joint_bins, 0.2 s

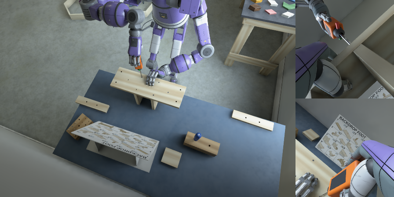R joints 127 24 -81 112 66 -89 77, 494 28 350, 4 3 -100, 98 18 5, 35, tips 3 19 122, 17 67 124, 5 70 125, -13 72 122. L joints 42 31 -61 93 -113 -66 118, 524 83 170, 100 -1 2, 2 21 -98, 12, tips 16 -35 124, 22 -64 125, 2 -60 125, -12 -58 121. Torso joints 426. Base. Camera 1015 355 1194, -36 -22 -91, -37 93 -8

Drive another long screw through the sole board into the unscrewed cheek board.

128 128 128 128 127 128 129 52 128 128 128 128 128 128 128 128 128 128 128 128 128 128 128 128 128 128 128 0 128 128 128 128 128 128 128 128 128 128 128 128 128 128 128 128
